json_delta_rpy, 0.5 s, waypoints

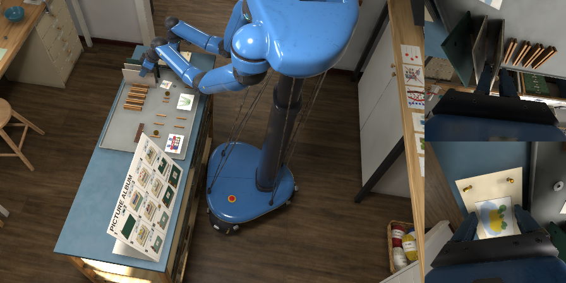R 440 -393 34, 0 0 -100, 8 100 0, 81. L 574 -193 118, 47 -5 -88, 11 99 0, 22. Base. Camera 155 1089 1510, 3 -54 -84, -100 -6 1

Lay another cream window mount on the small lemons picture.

{"right": {"position": {"x": 0.1, "y": -0.1, "z": -0.1}}, "left": {"position": {"x": -0.1, "y": -0.3, "z": -0.3}, "grip": 0.00}}
